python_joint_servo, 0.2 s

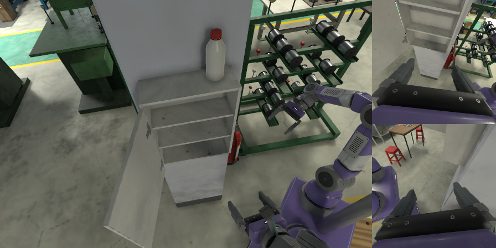R joints 36 -5 -3 114 39 80 47, 337 -268 1296, 32 78 -54, 95 -27 18, 94. L joints -2 -37 -6 108 18 64 126, 291 233 1495, 70 -49 -52, -60 -79 -7, 94. Torso joints 359. Camera 279 473 2168, 41 -45 -79, -80 -59 -8
right.servo_j([0.627, -0.081, -0.052, 1.986, 0.686, 1.398, 0.829])
right.gripper.move(0.094)
left.servo_j([-0.034, -0.644, -0.104, 1.884, 0.311, 1.122, 2.204])
left.gripper.move(0.094)
torso.move(0.359)

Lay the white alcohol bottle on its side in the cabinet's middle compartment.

right.servo_j([0.620, -0.073, -0.064, 1.997, 0.687, 1.388, 0.814])
left.servo_j([-0.039, -0.652, -0.113, 1.906, 0.310, 1.108, 2.196])
torso.move(0.384)
